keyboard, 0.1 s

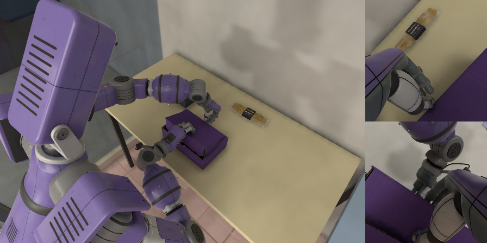R -4 773 565, 49 71 50, 50 -70 51, 46, tips 15 16 125, 21 77 125, 4 77 125, -12 77 121. L 110 822 676, -18 98 -10, -84 -20 -50, 4, tips 15 -38 123, 21 -56 125, 4 -57 126, -13 -57 121. Base. Camera 893, -1 77 63, 100 2 0

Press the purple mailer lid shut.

R> a3 f1 s3 k1 j1 x2 L> z3 thumb 0 1 0
